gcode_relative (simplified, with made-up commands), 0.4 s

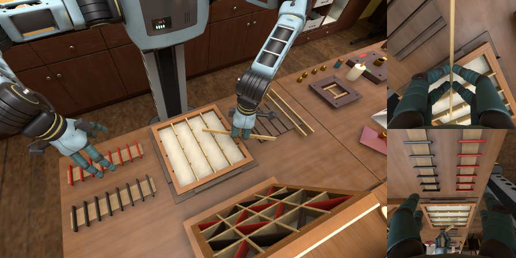R 445 -354 172, 0 30 -95, -100 1 0, 112, tips 19 -66 131, 19 66 131, -19 66 131, -19 -66 131. L 512 73 71, 0 2 -100, 82 -57 -1, 0, tips 19 7 130, 19 -8 131, -19 -8 130, -19 7 130. Base. Camera 767 -214 622, -51 22 -83, 42 91 -1

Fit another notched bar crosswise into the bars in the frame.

T1 G91 G1 X0.1 Y-0.3 Z-0.1
T2 G91 G1 X9.9 Y-63.8 Z0.6 A0.3 B-0.3 C16.5 S0.0
